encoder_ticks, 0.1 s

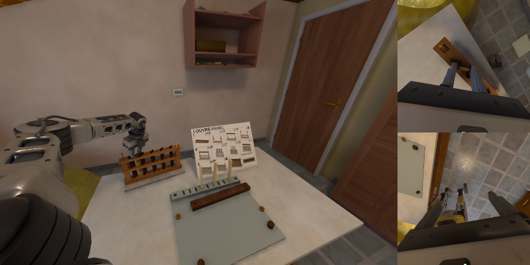R joints 123 58 -87 120 -59 107 -113, 320 -220 411, 0 0 -100, 0 -100 0, 110. L joints 104 84 -115 68 -104 78 88, 358 683 191, -5 33 -94, 98 17 1, 32. Torso joints 477. Base. Head 39 25. Camera 112 58 584, 70 57 -42, 63 -78 0
3443,2707,1055,3408,1378,3264,760,110,3230,3001,739,2827,862,2938,3048,32,477,0,0,2048,2492,2331

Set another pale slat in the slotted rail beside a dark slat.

3443,2708,1055,3408,1378,3264,759,110,3246,3006,753,2832,852,2965,3040,32,478,0,0,2048,2492,2332
